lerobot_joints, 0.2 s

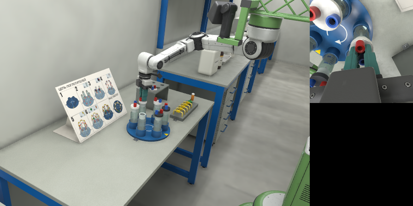R joints 22 83 -107 100 80 -75 16, 837 190 962, 0 0 -100, 90 -43 0, 15. Torso joints 534. Base. Camera 80 1342 1583, 46 -78 -42, -83 -54 10
{"j1.pos": 22.0, "j2.pos": 83.1, "j3.pos": -106.9, "j4.pos": 100.0, "j5.pos": 79.9, "j6.pos": -74.8, "j7.pos": 16.0, "grip.pos": 16, "t1.pos": 533.5, "forward.pos": 0.0, "left.pos": 0.0, "turn_left.pos": 0.0}

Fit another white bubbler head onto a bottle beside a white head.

{"j1.pos": 22.1, "j2.pos": 83.1, "j3.pos": -106.9, "j4.pos": 100.0, "j5.pos": 79.9, "j6.pos": -74.7, "j7.pos": 15.7, "grip.pos": 34, "t1.pos": 533.4, "forward.pos": 0.0, "left.pos": -0.1, "turn_left.pos": 0.0}
